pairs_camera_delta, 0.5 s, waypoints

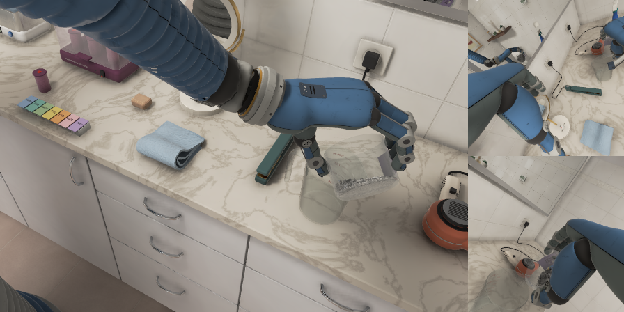R 222 -4 734, 46 63 62, 89 -32 -33, 103, tips 27 9 198, 37 138 200, 7 138 200, -22 136 194. L -145 -373 798, -6 70 71, -95 17 -25, 154, tips 26 17 196, 37 -167 198, 7 -168 200, -22 -169 194. Camera 742, 6 -70 -71

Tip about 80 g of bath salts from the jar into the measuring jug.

R: position x=-1 y=-6 z=+8 rotation rx=-10.8 ry=+1.0 rz=-2.2 grip=-14 thumb thumb_x=-2 thumb_y=+31 thumb_z=-2 index index_x=+0 index_y=-16 index_z=+0 middle middle_x=+0 middle_y=-11 middle_z=-1 ring ring_x=+0 ring_y=-3 ring_z=+0 | L: position x=+0 y=+0 z=+0 rotation rx=+0.0 ry=+0.0 rz=+0.0
